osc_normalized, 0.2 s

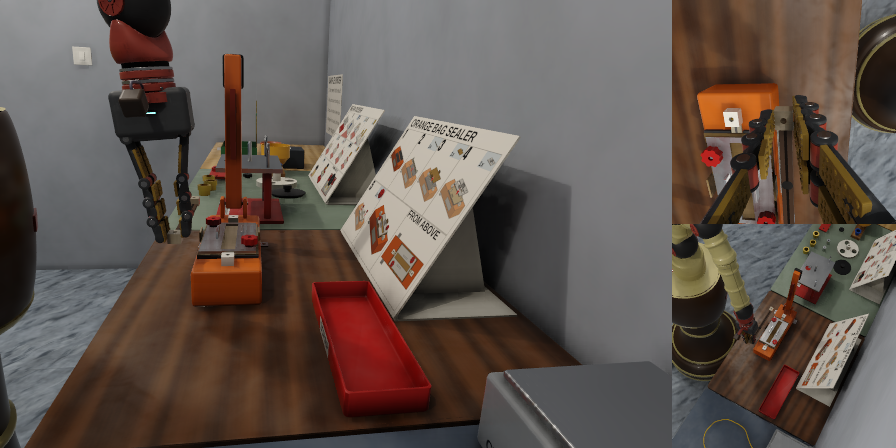R 370 -269 124, 10 -4 -99, -93 36 -11, 17. Base. Camera 242 -908 312, 50 82 -28, 86 -51 5

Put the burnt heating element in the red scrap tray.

[0.126, -0.264, 0.004, 0.012, 0.021, 0.016, 0.88, 0.000, 0.000, 0.000]
